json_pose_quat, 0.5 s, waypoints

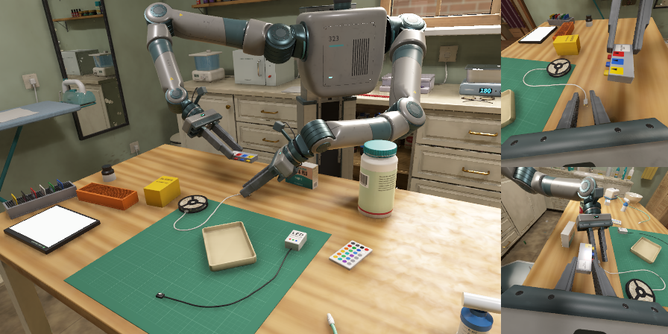R 363 -454 100, 55 61 -56, 74 -67 0, 35. L 467 -432 19, -26 -73 -63, -94 34 0, 26. Camera 1393 -510 483, -92 9 -39, 13 99 -7
{"right": {"position": [0.363, -0.454, 0.100], "rotation": [0.190, -0.808, -0.359, -0.427], "gripper": 0.035}, "left": {"position": [0.467, -0.432, 0.019], "rotation": [0.351, 0.518, -0.739, 0.249], "gripper": 0.026}}

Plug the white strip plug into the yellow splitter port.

{"right": {"gripper": 0.025}, "left": {"position": [0.467, -0.432, 0.012], "rotation": [0.350, 0.519, -0.739, 0.248]}}
